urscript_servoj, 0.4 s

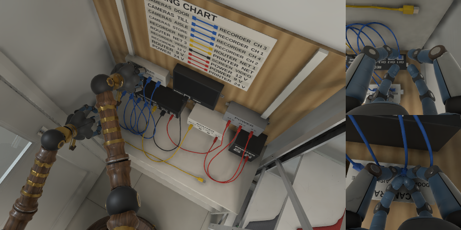R joints -38 50 -5 53 -26 -71 -7, 871 260 245, 69 -2 -72, 46 78 42, 8, tips 0 -19 178, 17 5 177, 2 8 172, -6 -5 171. L joints -40 -15 49 124 14 -69 -48, 626 353 139, 69 1 -72, -51 71 -49, 33, tips 0 27 179, 27 0 179, 0 -27 179, -26 0 179. Torso joints 530. Base. Camera 409 -166 1264, 33 17 -93, 48 -88 0
servoj([-0.6620, 0.8642, -0.0950, 0.9331, -0.4624, -1.2367, -0.1140]) # right
rq_move(245) # right
set_thumb([0.000, -0.019, 0.178]) # right
set_index([0.017, 0.005, 0.177]) # right
set_middle([0.002, 0.008, 0.172]) # right
set_ring([-0.006, -0.005, 0.171]) # right
servoj([-0.6997, -0.2561, 0.8506, 2.1556, 0.2397, -1.2095, -0.8364]) # left
rq_move(211) # left
set_thumb([0.000, 0.027, 0.179]) # left
set_index([0.027, 0.000, 0.179]) # left
set_middle([0.000, -0.027, 0.179]) # left
set_ring([-0.026, 0.000, 0.179]) # left
set_torso([0.530])
set_base([0.000, 0.000, 0.0000])

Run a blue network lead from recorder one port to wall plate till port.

servoj([-0.6606, 0.8629, -0.0946, 0.9285, -0.4629, -1.2317, -0.1111]) # right
rq_move(237) # right
set_thumb([0.000, -0.022, 0.178]) # right
set_index([0.019, 0.004, 0.178]) # right
set_middle([0.002, 0.011, 0.173]) # right
set_ring([-0.009, -0.004, 0.171]) # right
servoj([-0.6989, -0.2587, 0.8491, 2.1590, 0.2400, -1.2097, -0.8344]) # left
set_middle([0.000, -0.026, 0.179]) # left
